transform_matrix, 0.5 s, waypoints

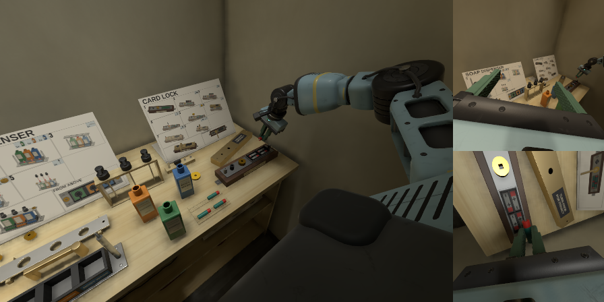R 574 -569 122, 29 0 -96, 96 0 29, 13. L 474 284 421, 76 -65 -7, -65 -75 -14, 110. Base. Head -38 40. Camera 172 -52 563, 61 -47 -64, -61 -79 0
right matrix: 0.002 0.956 0.293 0.574 1.000 -0.001 -0.004 -0.569 -0.004 0.293 -0.956 0.122; gripper: 0.013
left matrix: -0.037 -0.649 0.760 0.474 -0.149 -0.748 -0.646 0.284 0.988 -0.137 -0.069 0.421; gripper: 0.110
base: 0.000 0.000 0.000
head: -0.659 0.692

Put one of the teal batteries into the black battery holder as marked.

right matrix: 0.010 0.956 0.293 0.573 1.000 -0.009 -0.007 -0.566 -0.004 0.293 -0.956 0.078; gripper: 0.011
left matrix: -0.037 -0.649 0.760 0.474 -0.149 -0.748 -0.646 0.284 0.988 -0.138 -0.069 0.421
head: -0.656 0.693
